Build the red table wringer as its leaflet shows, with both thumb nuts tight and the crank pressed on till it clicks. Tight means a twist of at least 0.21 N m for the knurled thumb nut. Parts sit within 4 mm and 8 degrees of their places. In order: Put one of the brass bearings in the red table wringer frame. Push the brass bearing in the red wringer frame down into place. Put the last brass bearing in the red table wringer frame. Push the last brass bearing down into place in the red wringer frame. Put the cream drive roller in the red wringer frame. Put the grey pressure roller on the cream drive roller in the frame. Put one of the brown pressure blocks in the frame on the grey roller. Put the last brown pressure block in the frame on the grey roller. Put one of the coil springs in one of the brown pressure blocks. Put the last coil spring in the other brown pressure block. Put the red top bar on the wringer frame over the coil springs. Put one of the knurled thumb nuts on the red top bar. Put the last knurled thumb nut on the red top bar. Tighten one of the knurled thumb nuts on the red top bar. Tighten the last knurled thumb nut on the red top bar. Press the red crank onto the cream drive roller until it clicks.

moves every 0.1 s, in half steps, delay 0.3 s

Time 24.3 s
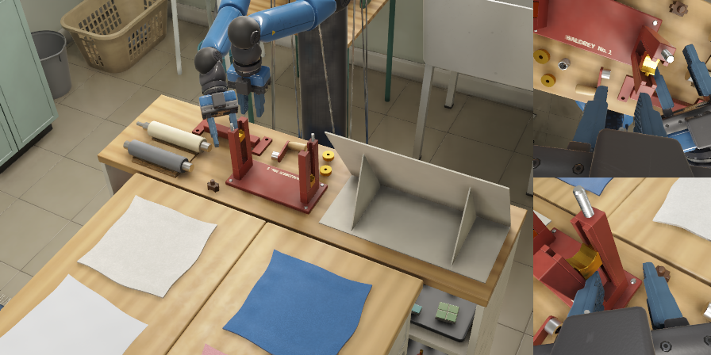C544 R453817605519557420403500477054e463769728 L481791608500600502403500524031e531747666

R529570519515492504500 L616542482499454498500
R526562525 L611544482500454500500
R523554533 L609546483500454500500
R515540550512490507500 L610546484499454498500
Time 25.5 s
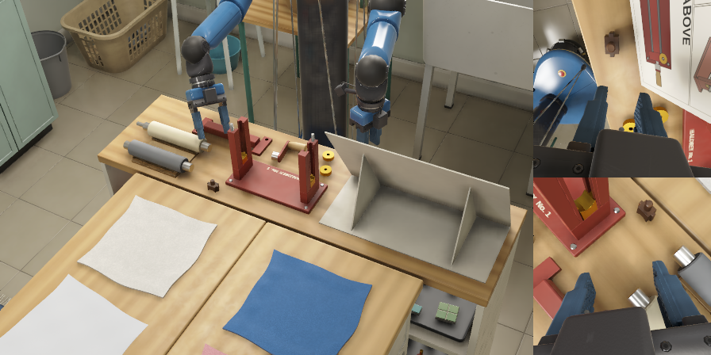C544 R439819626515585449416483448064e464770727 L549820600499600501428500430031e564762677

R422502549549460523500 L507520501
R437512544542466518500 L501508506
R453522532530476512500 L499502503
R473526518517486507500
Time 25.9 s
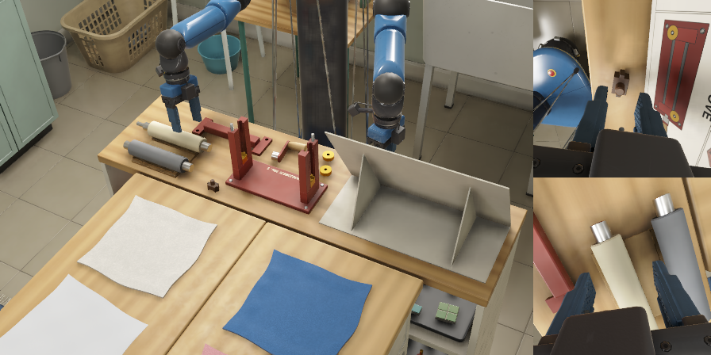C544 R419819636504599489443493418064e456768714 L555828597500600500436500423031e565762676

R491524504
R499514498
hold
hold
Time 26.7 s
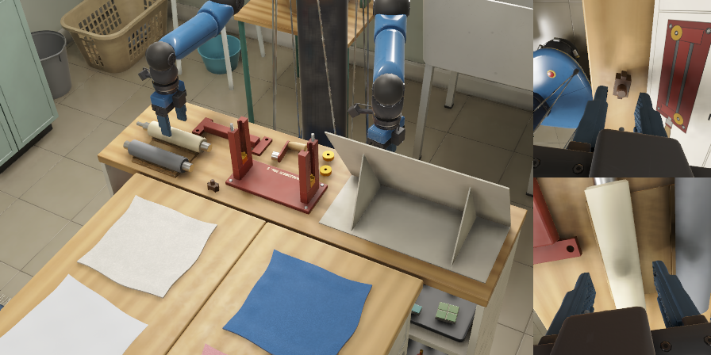C544 R415825639500600500451500413064e453767709 L555828597500600500436500423031e565762676

R500528500
R501530502
R501528502
R500524500
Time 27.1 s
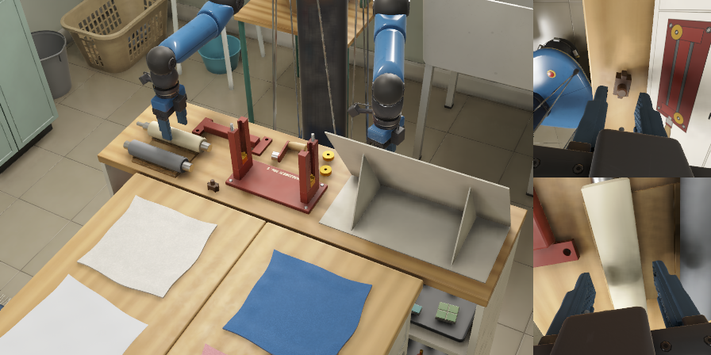C544 R414831640500600500451500413064e453767709 L555829597500600500436500423031e565762676

R500520500
R500512500
hold
hold
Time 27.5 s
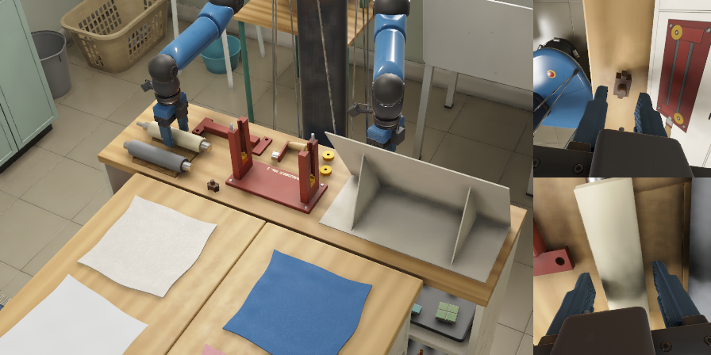C544 R414835640500600500451500413064e453767709 L555828597500600500436500423031e565762676

hold
hold
R501500502500502500471
hold
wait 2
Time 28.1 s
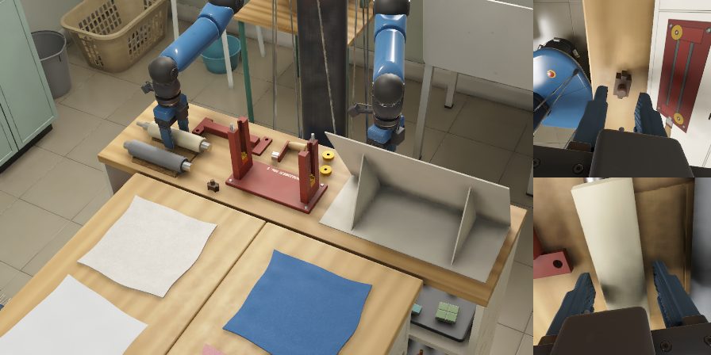C544 R414836640500600500450500413064e453767709 L555828597500600500436500423031e565762676

hold
hold
hold
hold
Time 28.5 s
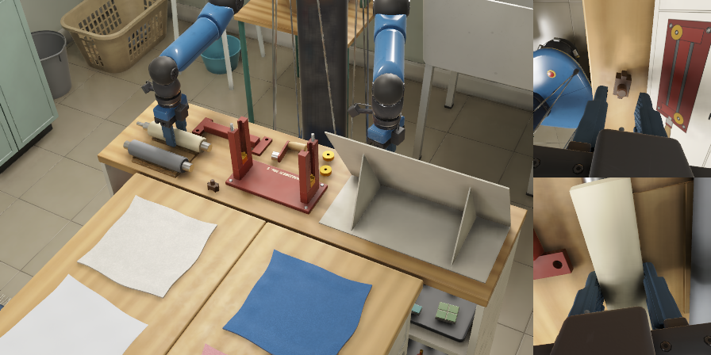C544 R414836640500600500450500413043e453767709 L555829597500600500436500423031e565762676

R501484502
R502464499
R509432491496500500500
R521404488494502496500
R539392479490504494500
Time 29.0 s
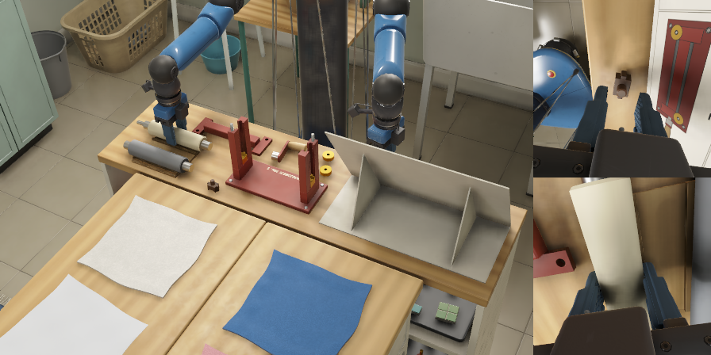C544 R415833640500600500450500413043e453767709 L555829597500600500436500423031e565762676

R554394469487504491500
R566402462485504492500
R572408456485504492500
R581416452486504494500
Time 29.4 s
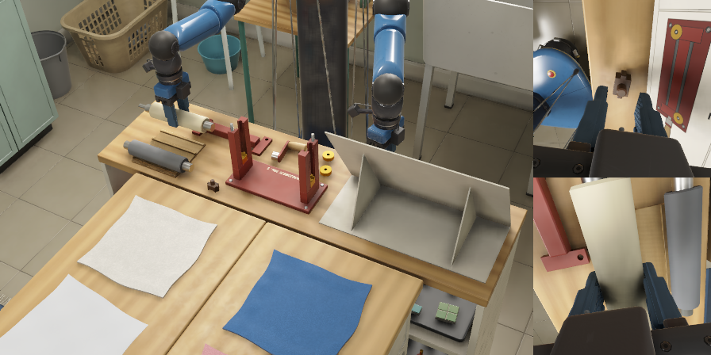C544 R423811635504600493448496415043e455768710 L555828597500600500436500423031e565762676

R586424447487502495500
R591436445489502496500
R594446441492502497500
R597458440496502502500
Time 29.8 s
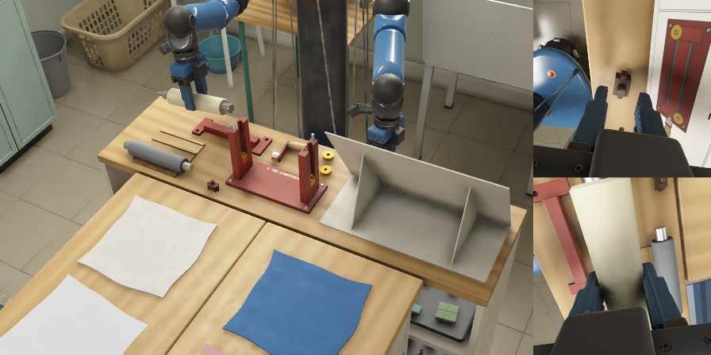C544 R442792623508598481445489417043e457767706 L555829597500600500436500423031e565762676

R598470437500500504500
R599482434504498505500
R596492432510496506500
R587502431517494507500
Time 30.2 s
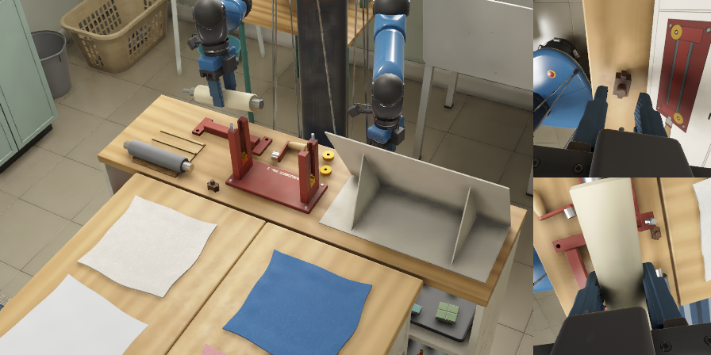C544 R464785610506598481445487418043e461764695 L555828597500600500436500423031e565762676

R574510433523494507500
R551520449520494504500
R529526468514494502500
R512526488
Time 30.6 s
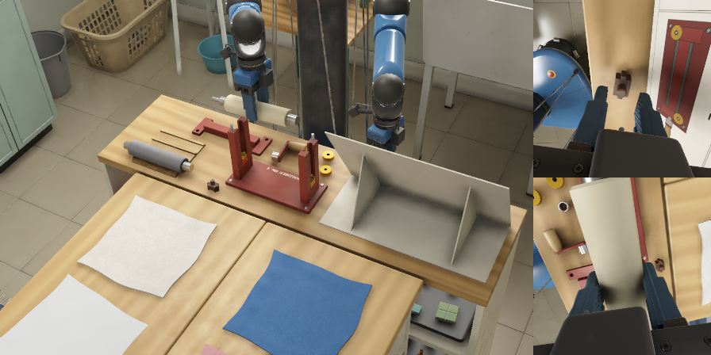C544 R480787597501600494448495415043e470754676 L555829597500600500436500423031e565762676

R503516496
R499506503
R499498503500500500500
hold
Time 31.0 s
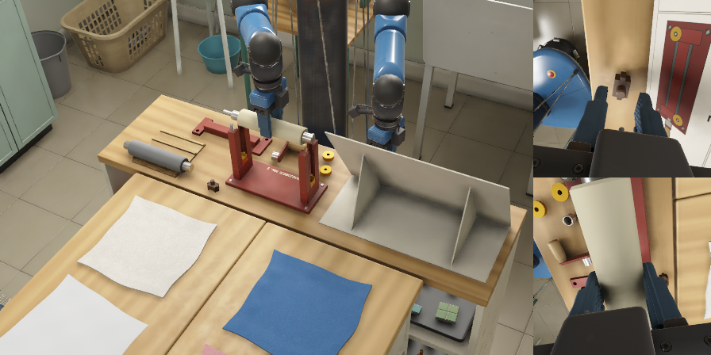C544 R484793592500600500450500413043e472749670 L555829597500600500436500423031e565762676

hold
hold
hold
R499494503
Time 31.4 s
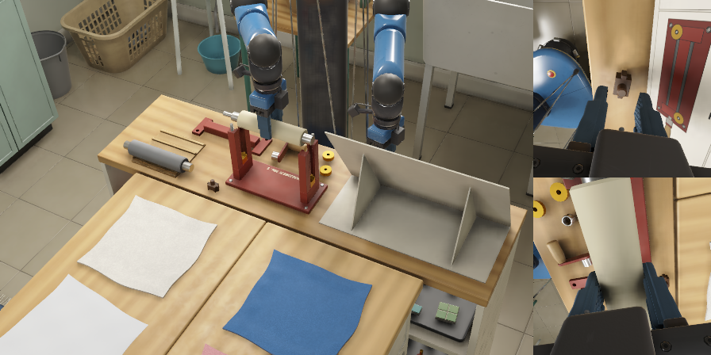C544 R484793592500600500450500413043e472749670 L555829597500600500436500423031e565762676

hold
R501494502
hold
hold
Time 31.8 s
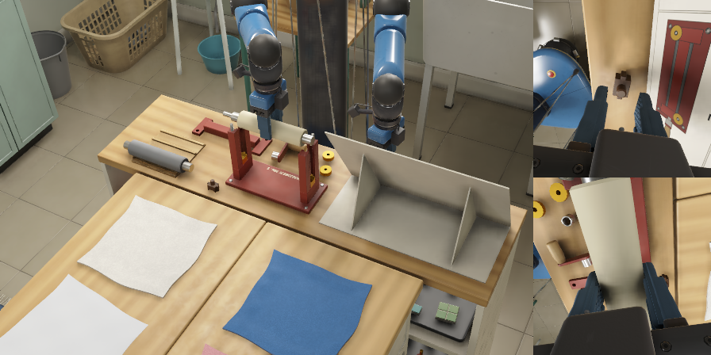C544 R484793592500600500450500413043e472749670 L555829597500600500436500423031e565762676

hold
R501502502
R499514503
R499536503
R501556502
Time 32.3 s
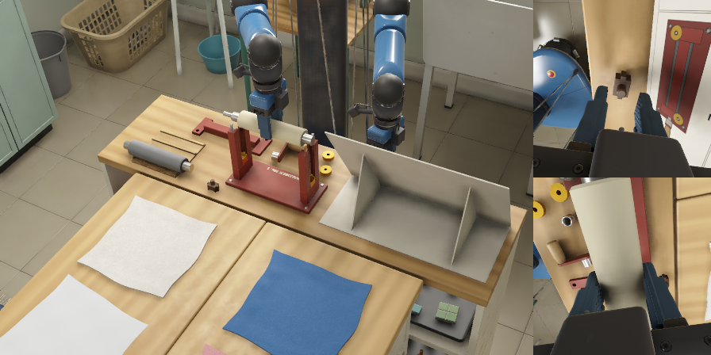C544 R484794592500600500450500413043e472749670 L555829597500600500436500423031e565762676

R501562502
R501558502
R501552502
R501546502
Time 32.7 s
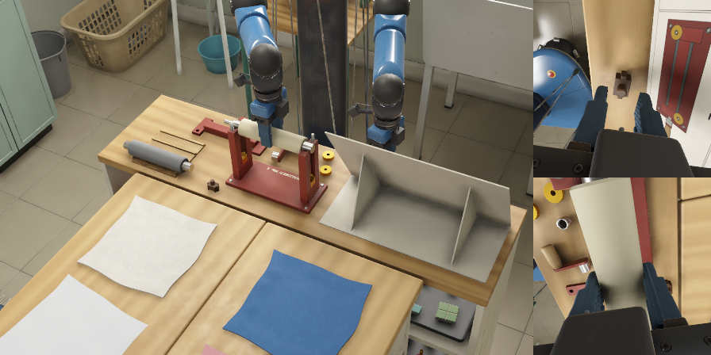C544 R484803592500600501450501413043e472750671 L555829597500600500436500423031e565762676

R501540502
R501536502
R500530500
R500524500
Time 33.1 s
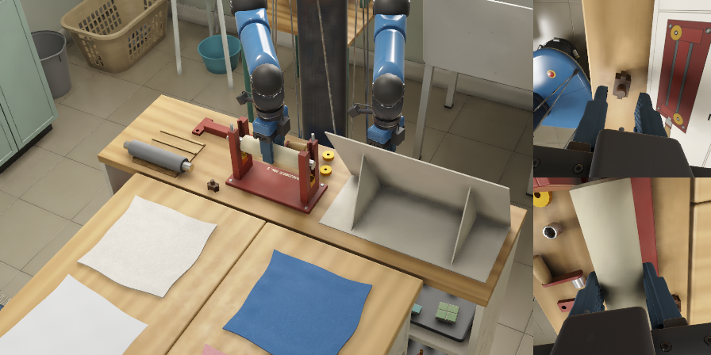C544 R484816592500600500450501413043e472750671 L555829597500600500436500423031e565762676

R501512502
R501500502
hold
hold
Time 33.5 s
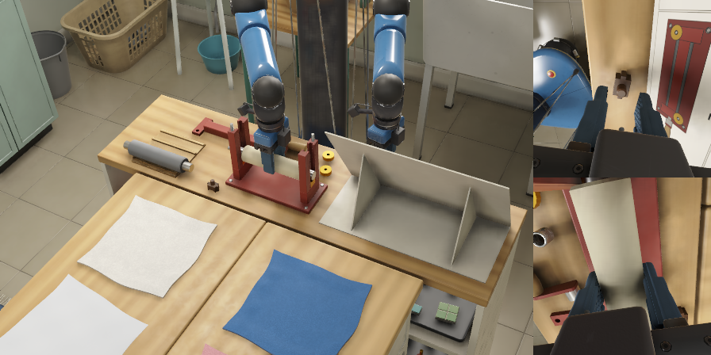C544 R484823592500600500451501413043e472749670 L555829597500600500436500423031e565762676

R500498500500500500515
hold
R501498502
hold
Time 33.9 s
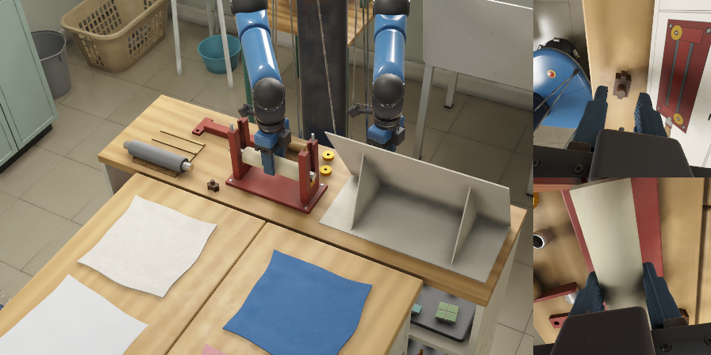C544 R484823592500600501451500413043e472749670 L555829597500600500436500423031e565762676

hold
hold
hold
hold
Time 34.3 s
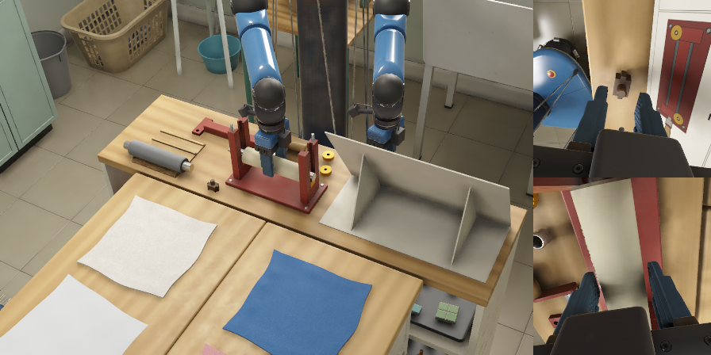C544 R484823592500600500451500413058e472749670 L555829597500600500436500423031e565762676

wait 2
R500484500500500500506
R500466500
R498454501
R495442503498500501500
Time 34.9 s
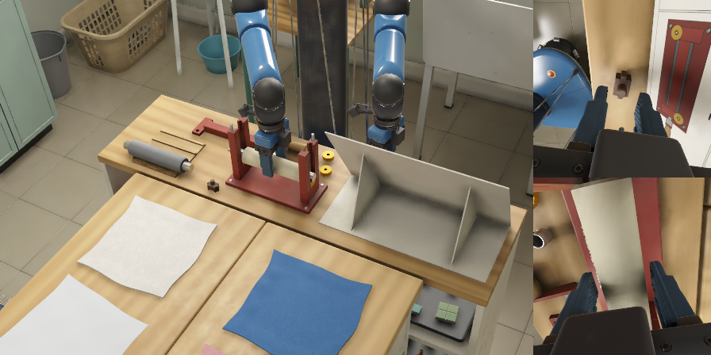C544 R484823592500600500451500413058e472749670 L555829597500600500436500423031e565762676

R483422506496500500500
R467406509496500500500
R445404515494500501500
R427412520491500500500
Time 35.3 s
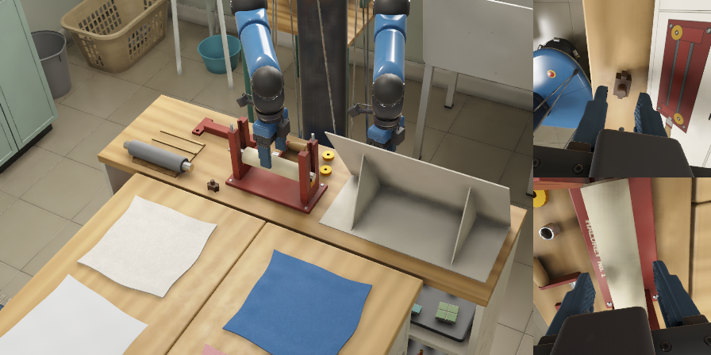C544 R483811592500600499451499413064e471752673 L555829597500600500436500423031e565762676

R415436526491500500500
R407458529492500502500
R405484533
R401506534499500503500
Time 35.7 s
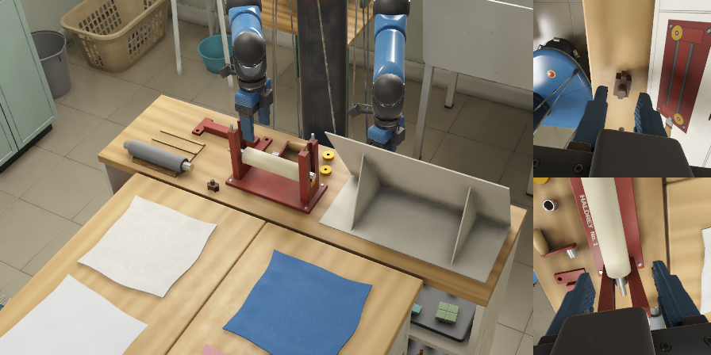C544 R470791596500600492451493413064e465756678 L555829597500600500436500423031e565762676

R398526536
R396542537503500501500
R398552538504500500500
R400560537507500501500
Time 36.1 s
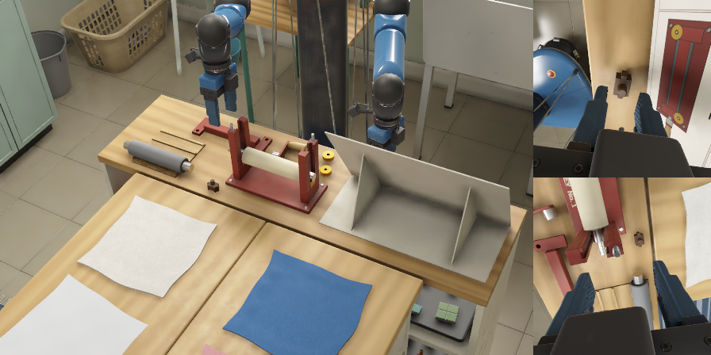C544 R449789603499599489451490414064e457759685 L555828597500600500436500423031e565762676

R404564535507500501500
R406568535507500501500
R409570533509500500500
R417568531509500500500
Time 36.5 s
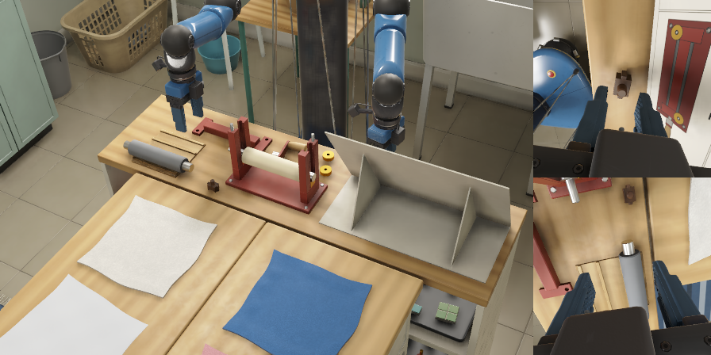C544 R426801611500600493451494413064e450761690 L555828597500600500436500423031e565762676

R438562523
R460554515503500501500
R481538507
R495524503
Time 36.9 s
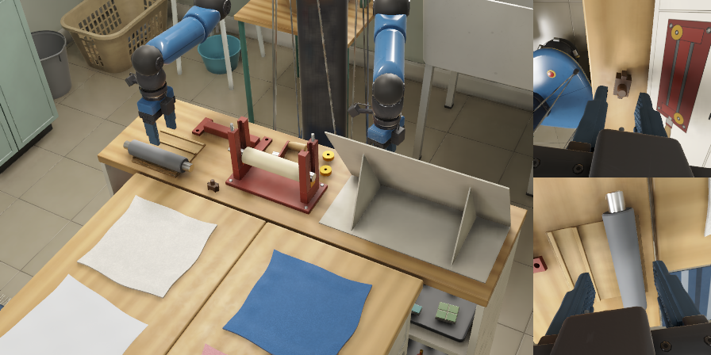C544 R406818619501600500451500413064e443760690 L555829597500600500436500423031e565762676

hold
R502502499
hold
hold
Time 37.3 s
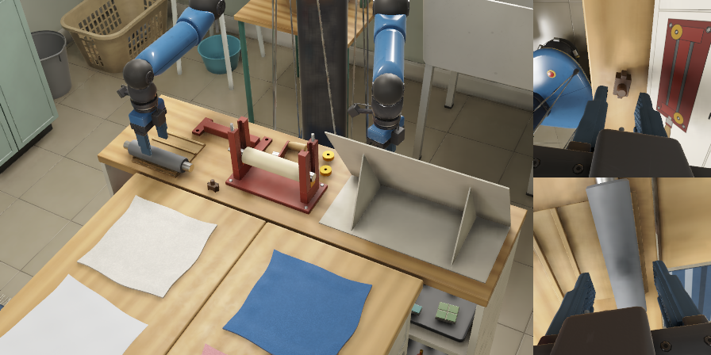C544 R403825620501600500451501413064e442759689 L555829597500600500436500423031e565762676

R500508500
R498518501
R498522501501502502500
R500526500
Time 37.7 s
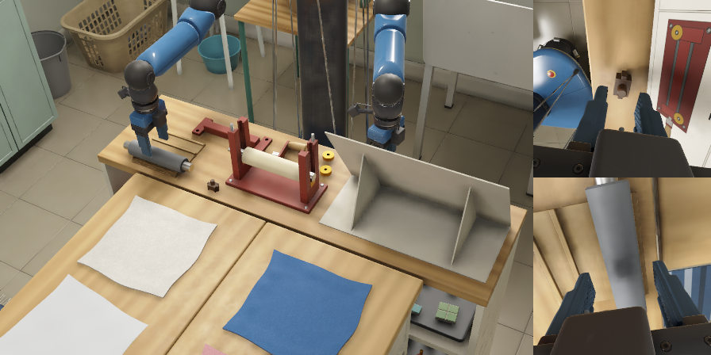C544 R403825620500600500451500413064e442759689 L555829597500600500436500423031e565762676

R500528500498500501500
R500526500
R500524500
R500518500
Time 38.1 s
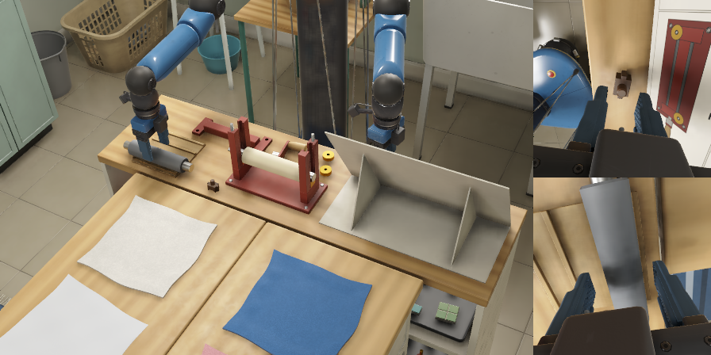C544 R403831620500600501450501413064e442759689 L555829597500600500436500423031e565762676

R501510502
hold
hold
hold
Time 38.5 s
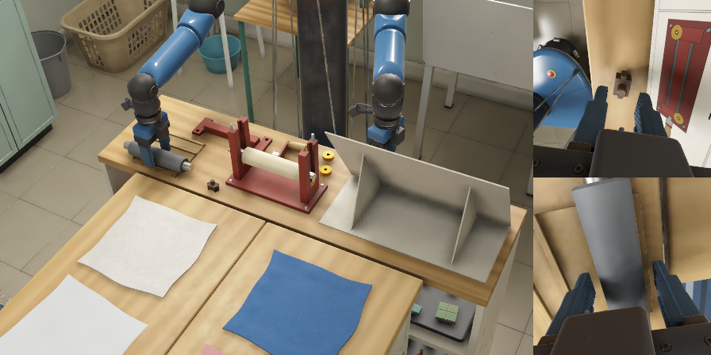C544 R403835620500600500450500413064e442758688 L555828597500600500436500423031e565762676

R500500500500500500470
hold
hold
hold
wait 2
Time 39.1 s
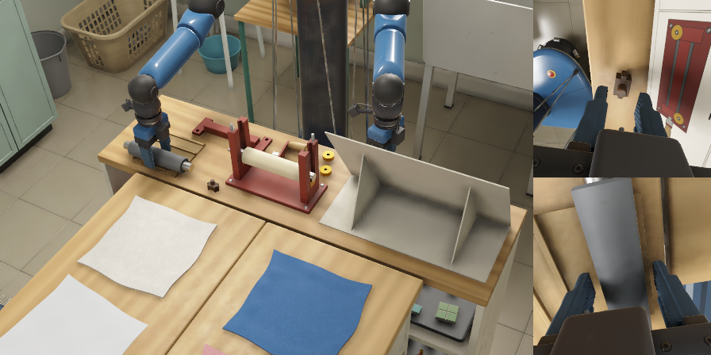C544 R403836620500600500450500413064e442758688 L555829597500600500436500423031e565762676

hold
hold
hold
hold
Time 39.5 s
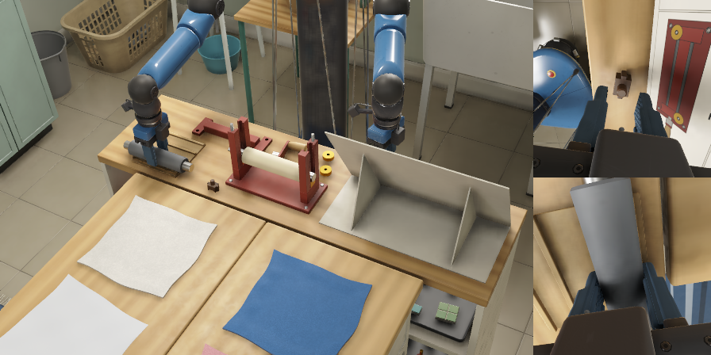C544 R403836620500600500450500413043e442758688 L555829597500600500436500423031e565762676

R500484500
R502464499
R514432487498502501500
R532408474496502502500
R550402460495504503500
R564406449494506501500
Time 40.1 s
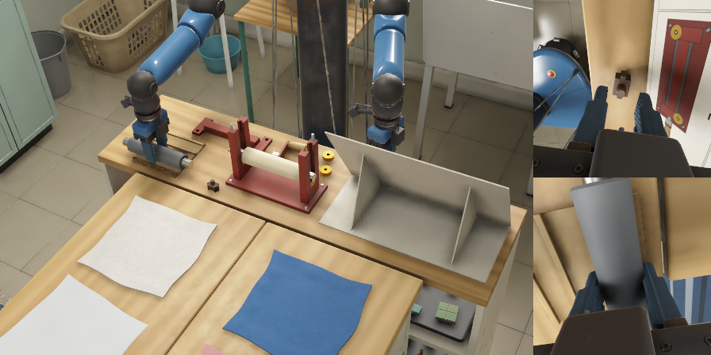C544 R405826618499600499450499414043e443759689 L555829597500600500436500423031e565762676

R572410443492504502500
R576414441492504502500
R579416444492504502500
R583418447492502502500
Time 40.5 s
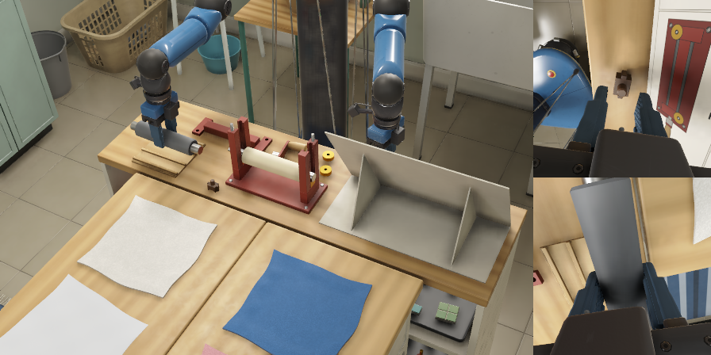C544 R417808609497600495447494415043e448759686 L555828597500600500436500423031e565762676

R590424452495502503500
R597432457495500503500
R604442463
R610452471499498503500
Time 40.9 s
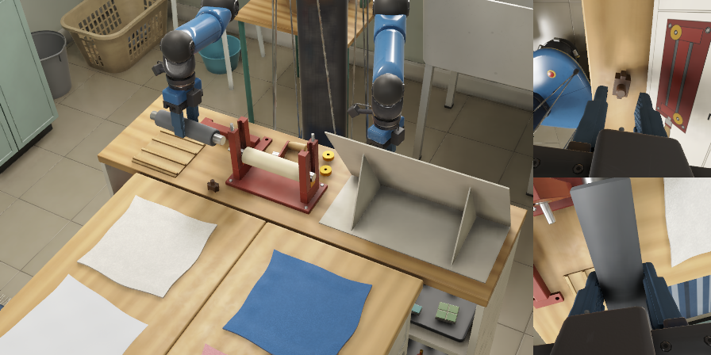C544 R438790596495599490445489417043e454755678 L555829597500600500436500423031e565762676

R617468481503496501500
R621482493505494497500
R613504503510494493500
R601522511514494491500
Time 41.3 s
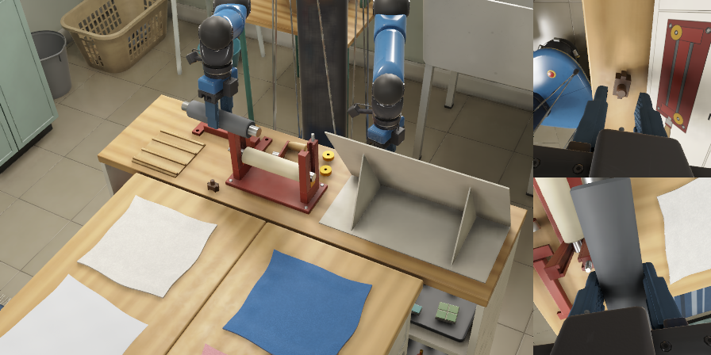C544 R460782590494599490447488416043e464751672 L555829597500600500436500423031e565762676

R573536514514496491500
R543542510510496493500
R517536507
R504522503
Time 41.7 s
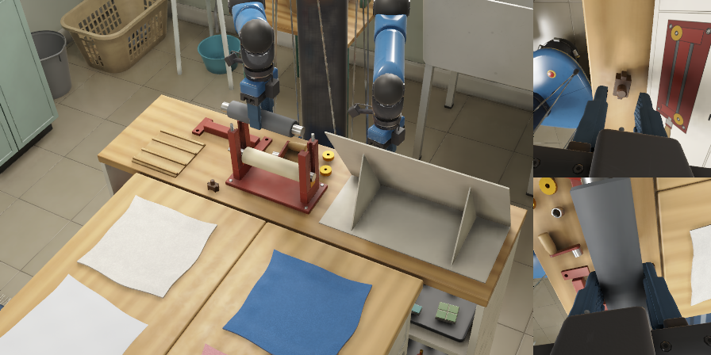C544 R483788592499600500450499413043e471749669 L555829597500600500436500423031e565762676

R499508503
hold
hold
hold
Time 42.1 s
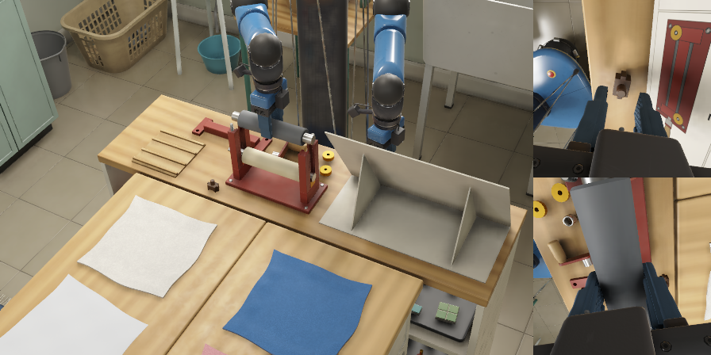C544 R484793592500600501451501413043e472749670 L555829597500600500436500423031e565762676

R498504501 L501506502
R497514499499502503500 L499512503500498500500
R497530499 L499518503
R500542500 L498520501
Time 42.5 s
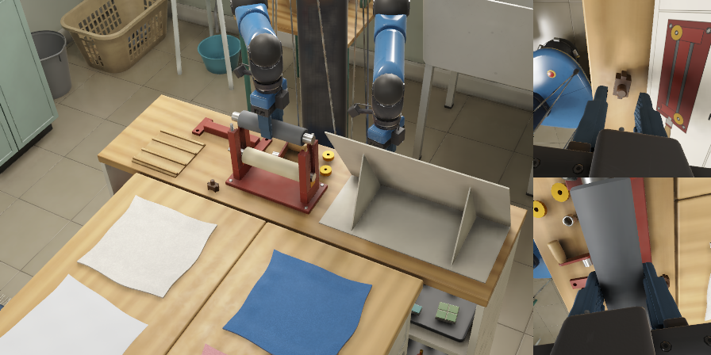C544 R484793592500600500451501413043e472749670 L555829597500600500436500423031e565762676

R501544502 L501518502
R501540502 L501514502
R501534502 L501508502
R501530502
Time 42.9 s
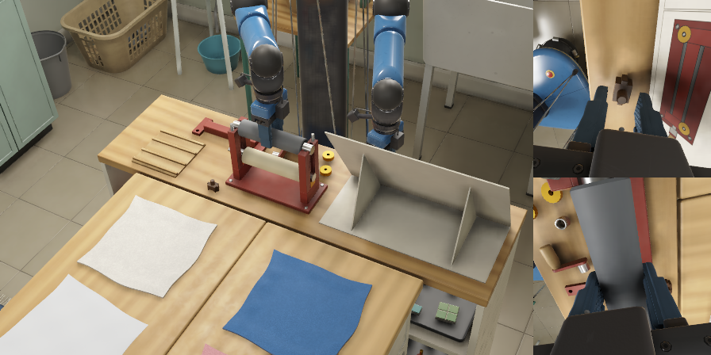C544 R484803592499600500450500413043e472750671 L555833597500600500436500423031e565762676

R501524502
R501518502
R501510502
hold
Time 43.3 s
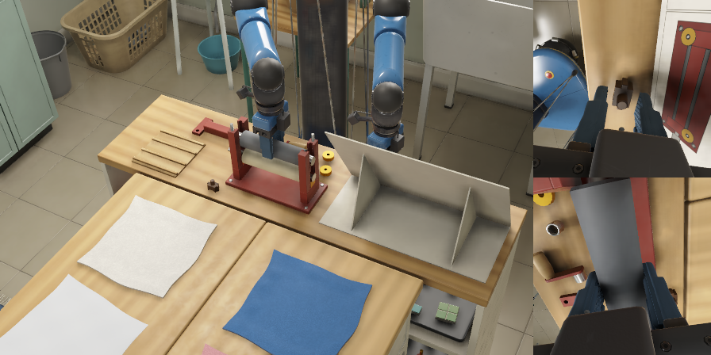C544 R484811592499600500450500413043e472750671 L555835597500600500436500423031e565762676

hold
hold
R499498503499500498515 L498498501501500502476
hold
R500498500500500500500
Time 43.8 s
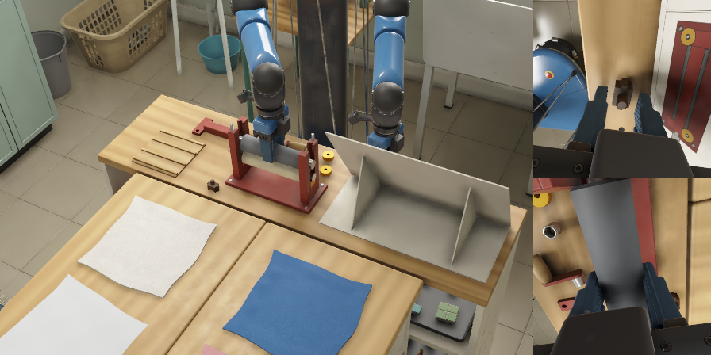C544 R484812592499600500450500413043e472750671 L555835597500600500436500423031e565762676

L501500502
hold
hold
hold
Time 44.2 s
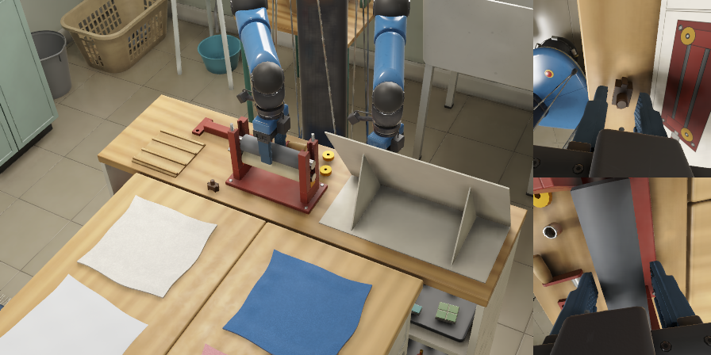C544 R484812592500600500450500413058e472750671 L555834597499600500436500423018e565762675

hold
L500500500498500501495
hold
hold
R500484500 L500484500
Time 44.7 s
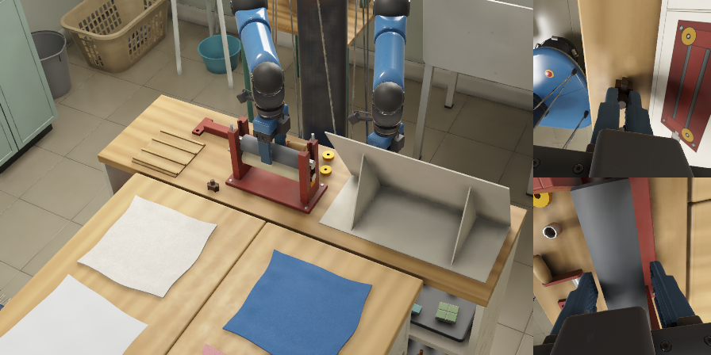C544 R484812592500600500450500413058e472750671 L555835597499600500436499423011e565762676

R500466500 L498466501500502500500
R495450498 L488440499500512500500
R485444492501500497500 L474420497499526498500
R458448469501502493500 L460410495497540499500
